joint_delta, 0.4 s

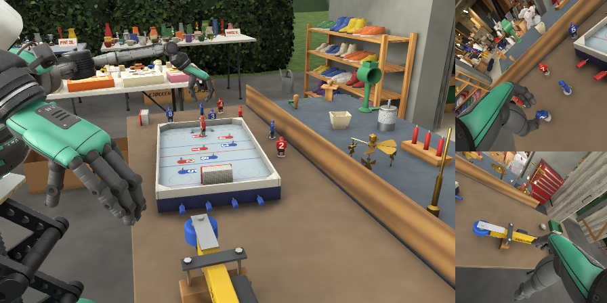R joints 122 88 -77 119 -98 88 -141, 474 -371 228, -1 1 -100, 99 -17 -1, 96, tips 15 -12 123, 21 106 124, 4 106 125, -13 107 122, -28 104 102. L joints 97 87 -77 65 97 -59 -16, 527 659 85, 0 0 -100, -99 -14 0, 27, tips 14 -25 124, 24 -68 125, 7 -68 125, -10 -40 66, -21 -39 59. Torso joints 149. Base. Camera 655 -782 468, -2 92 -39, 100 1 -3

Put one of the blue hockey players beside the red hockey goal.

L464506482513518553500493t501495500i500504500m500504500r500500500l500500500
